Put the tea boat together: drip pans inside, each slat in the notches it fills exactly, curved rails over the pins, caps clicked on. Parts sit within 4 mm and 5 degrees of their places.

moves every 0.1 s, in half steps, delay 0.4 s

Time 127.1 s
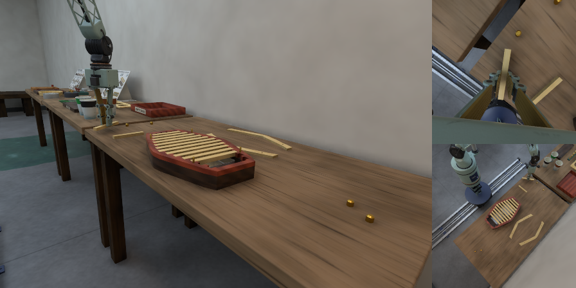C517 R372563542500600501596500473016e358381475

R582470427498512500500
R582478427496510500500
R584484427496512498500
R584488425496512498500
R584494423496512498500
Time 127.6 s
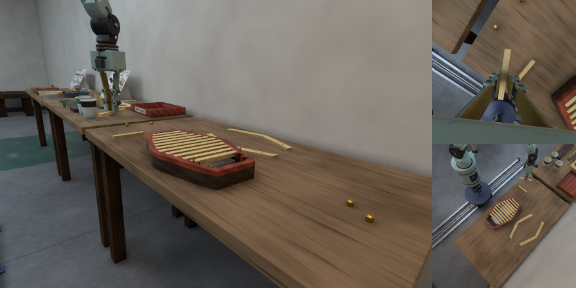C517 R388545528500600501594501465016e367366459

R584496425498512498500
R584500425498512496500
R586500425498512496500
R584500425496512498500
R586500425496512498500
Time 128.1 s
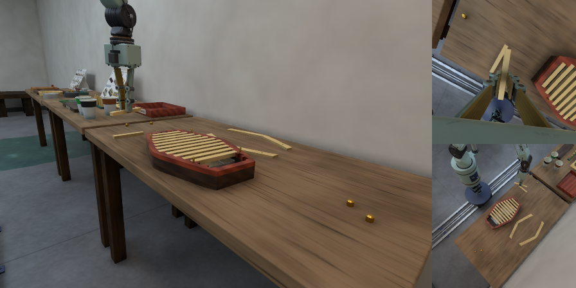C517 R410540507499600501590502456016e381359446

R586500425498510498500
R584502425498510496500
R584502423498512496500
R584502423496512496500
R586500423496512498500
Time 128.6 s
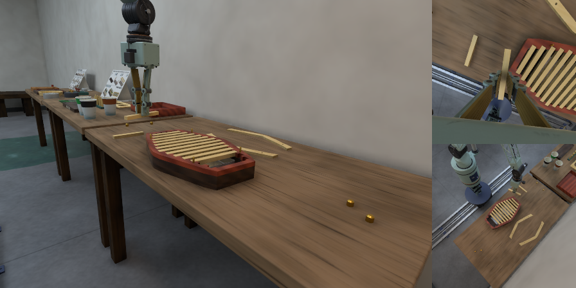C517 R433540487499600501584502446016e396357434

R586502425498512498500
R586502425498512496500
R584502425498512496500
R584502425498512496500
R586504423498512498500
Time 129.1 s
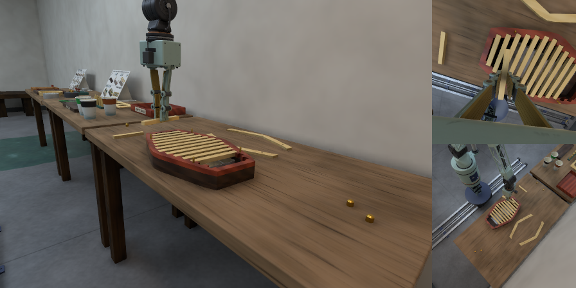C517 R456540466499600501578502438016e410357421

R584508425498512498500
R586510425496510496500
R584514425496510496500
R582518427498512496500
R577526433498510496500
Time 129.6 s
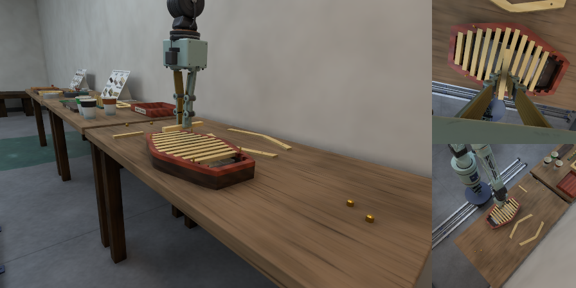C517 R478541446499600501571502429016e424359408

R565532442498508496500
R547538460498506496500
R526540476498504496500
R511534491
R504522498
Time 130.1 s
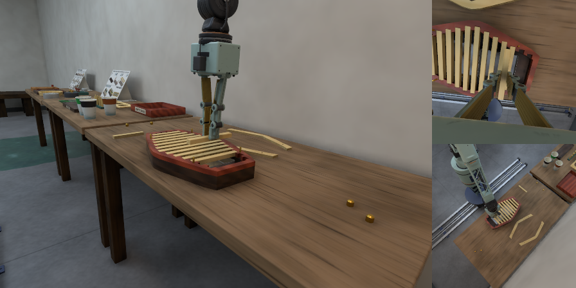C517 R500545426498600501563502423016e438365396

R500510500
R500504502
hold
hold
hold
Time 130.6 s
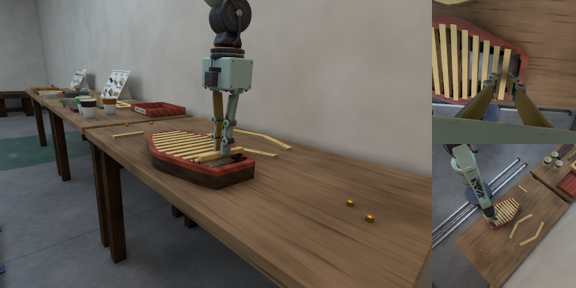C517 R507554420500600500561500421016e445372394

R500506500
R500514500
R500518500
R500518500
R500516500
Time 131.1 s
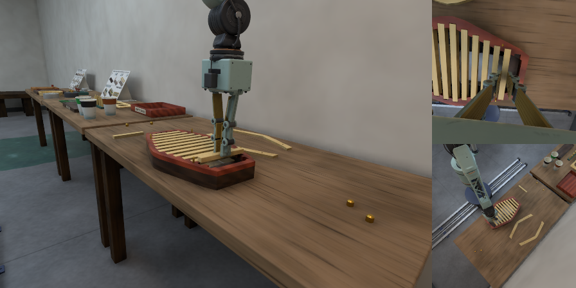C517 R507554420500600500561500421016e445372395

R500514500
hold
hold
hold
R500500500502502500514
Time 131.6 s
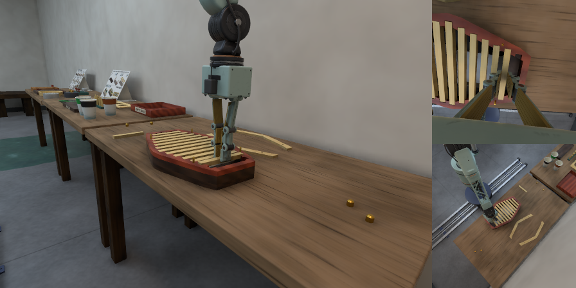C517 R507558420500600500561500421016e448375395

R500500500502502500503
R500502500500500500500
hold
R500500500
hold
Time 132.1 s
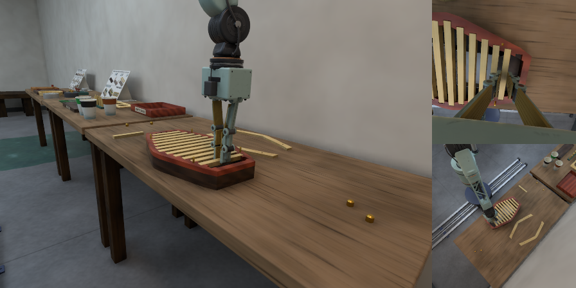C517 R507559420500600500560500420018e448375395

hold
hold
hold
R496488504
R489476511
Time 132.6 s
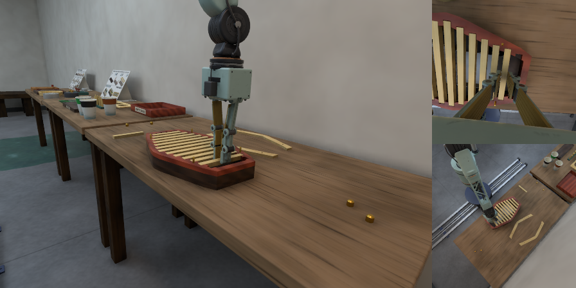C517 R507559420500600500560500420020e448376395

R467472533
R442478557500498500508
R428484572
R422490575
R422496577500498502500
R422496577
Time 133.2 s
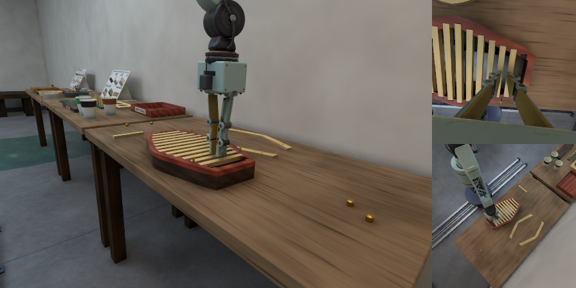C517 R502555425500600500561500420020e445372397

R422496577
R420498577502498504500
R422498577
R422500577502498502500
R422500577
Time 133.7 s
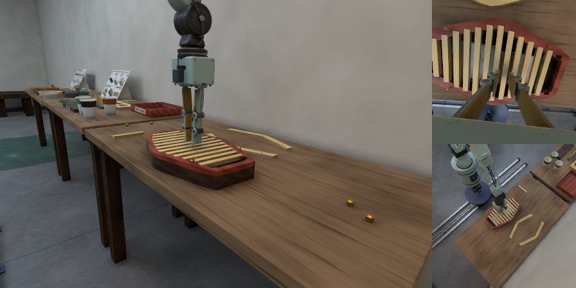C517 R482552446501600499562499421028e431367411

R422500577502498504500
R424500578
R422500579502498504500
R422500579502498502500
R422502577502498502500
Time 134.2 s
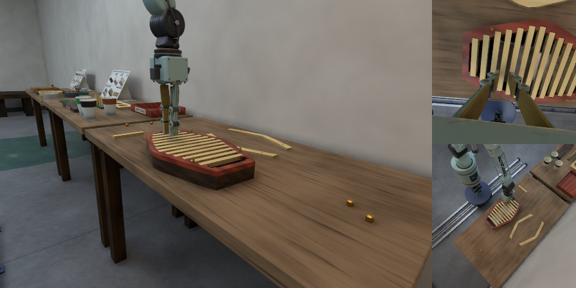C517 R460552466502600499563498422028e418365426

R422502577
R422504577502498504500
R420506579
R422508579502498502500
R422510577502498502500
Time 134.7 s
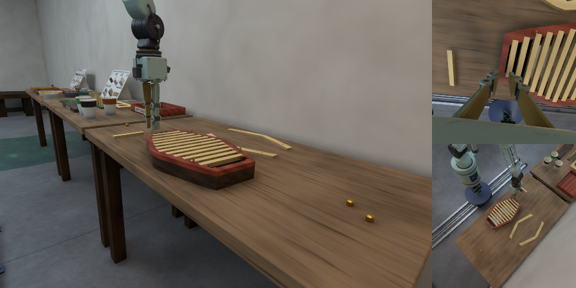C517 R439552488501600499564498423028e404366440

R424512575
R431516568502498504500
R441522559
R456530546504498502500
R470532531
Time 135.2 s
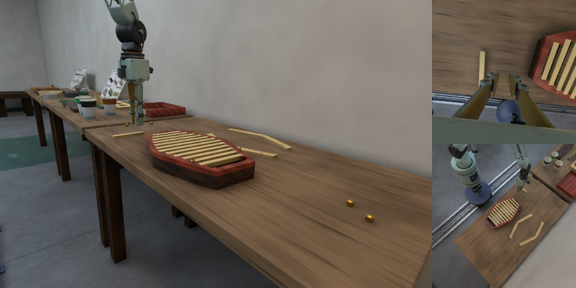C517 R418554509501600499565498424028e389369453

R487526513
R498520504
R502510498
hold
hold
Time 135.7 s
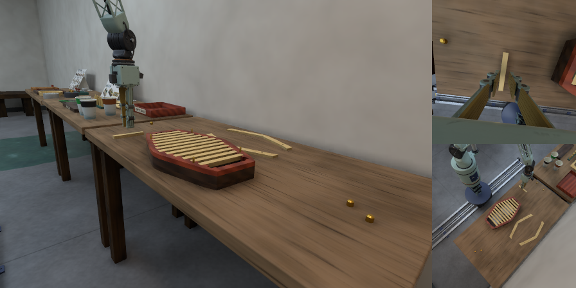C517 R405561521501600499566498425028e380376464

R500500502
hold
R500500500
R500502500
R500510500
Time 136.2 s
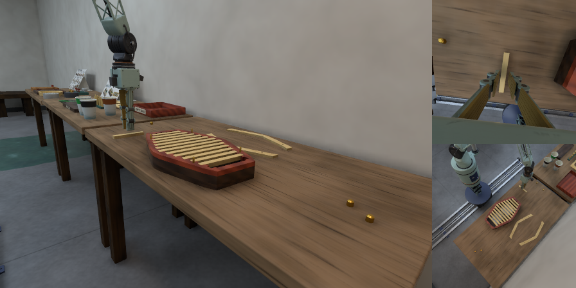C517 R405563521500600500566500425028e381377465

R500520500
R500524500
R500524500
R500518502
R500512502
R500506500
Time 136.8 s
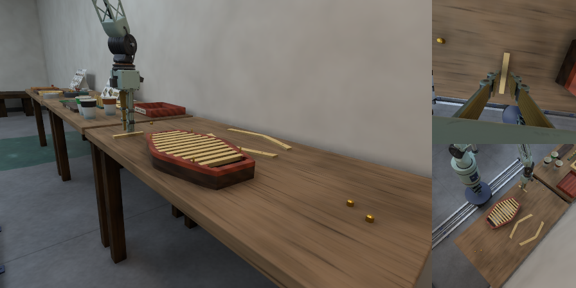C517 R405565521500600500566500425028e382379466

hold
hold
R500500500500500500472
hold
hold
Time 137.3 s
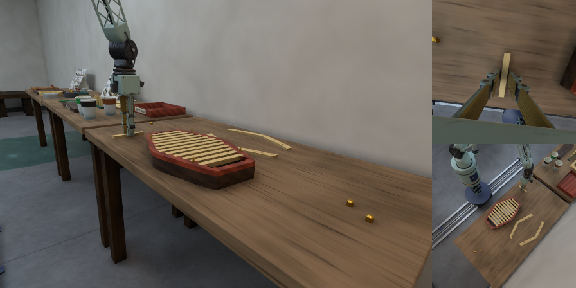C517 R405570522500600500566500425028e382382468

hold
hold
hold
hold
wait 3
R500484500
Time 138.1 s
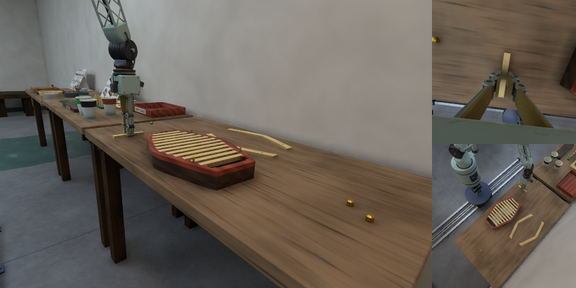C517 R405570522500600500566500425017e382382468

R504466496
R517442483
R534428469
R550432448498502502500
R565448434
R574464428
R576472423
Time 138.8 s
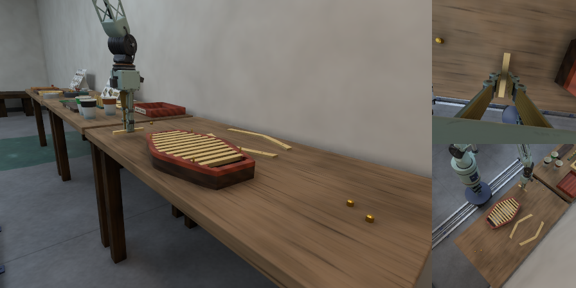C517 R406563520501600501566500425016e382377464

R578482421496502500500
R580488421
R580492419498502498500
R580494419
R580496419498502498500
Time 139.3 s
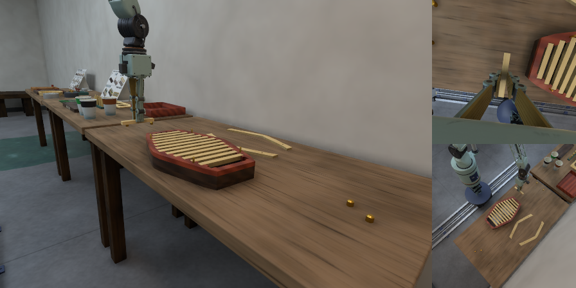C517 R424549503499600501566501425016e392365447

R580500421496502498500
R580500421
R580500421496502496500
R580502421
R580502419498502498500
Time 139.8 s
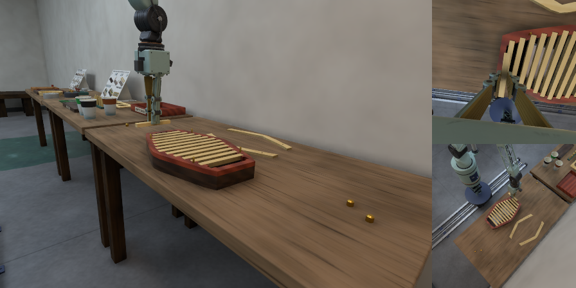C517 R445546481499600502564502424016e405361433

R580502419498502498500
R580500419
R580502421498502496500
R580504421
R580504421498502498500
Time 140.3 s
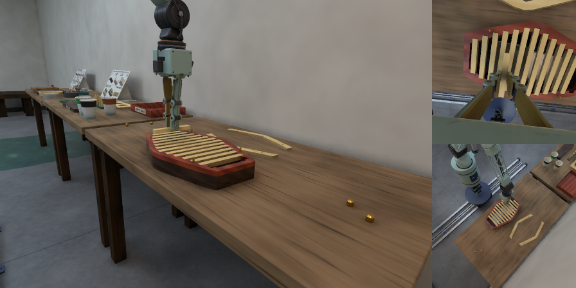C517 R466547460499600501563502423016e419362419

R580506421496502498500
R580506421
R578508423498502496500
R574510428
R565514434498502496500
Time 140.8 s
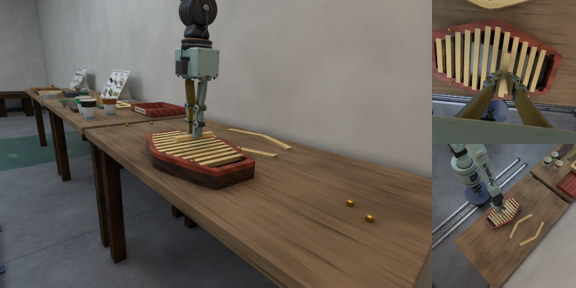C517 R488547438499600501562502422016e432364404

R550520450
R533524467
R517524485
R506518496
R500510500
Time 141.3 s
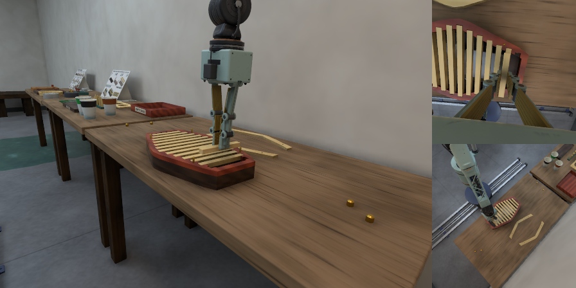C517 R507549418498600501561502421016e444369392

hold
hold
hold
R502506500
R502510500
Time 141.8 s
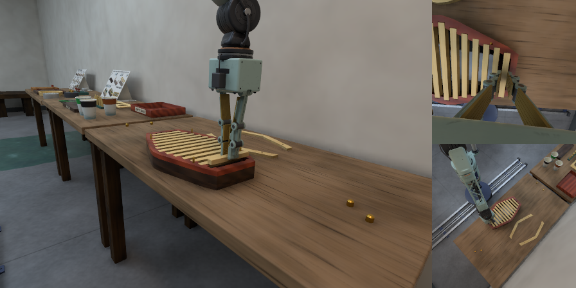C517 R512554413500600500561500421016e448373390

R500514500
R498514500
R500512500
R500508500
hold
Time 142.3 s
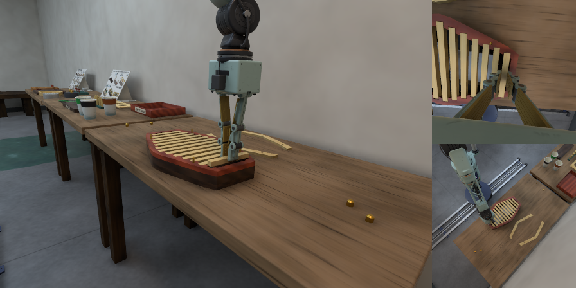C517 R512555413500600500561500421016e449374390

hold
R500502500500500502515
R500502500500500502503
hold
hold
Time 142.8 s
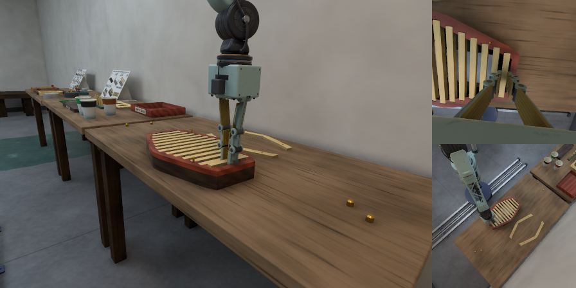C517 R512557413500600500561500421016e450375391

R500504500
hold
hold
hold
hold
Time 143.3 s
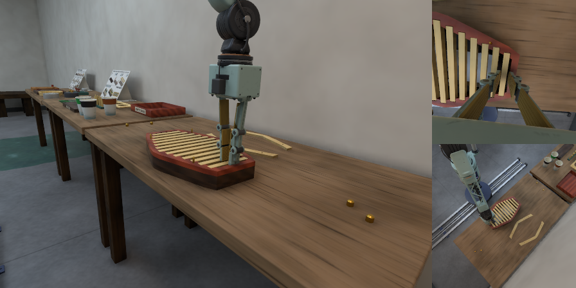C517 R512557413500600500561500421021e450375391

R500490502500502500500
R501474508500504500500
R505462534500516500500
R509464561500528500520
R511474581500536500500
R513482585500540500500
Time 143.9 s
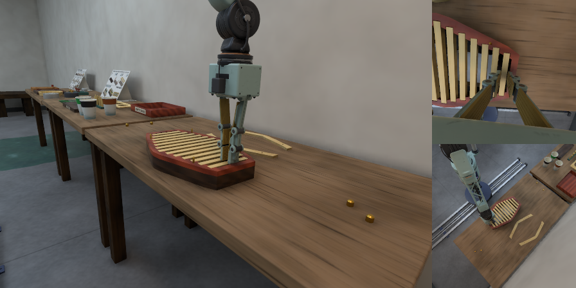C517 R512556414500600500560500420020e449375391

R515492587500540500500
R513496587502540500500
R511498585502540500500
R513498585502540500500
R515502587504540498500
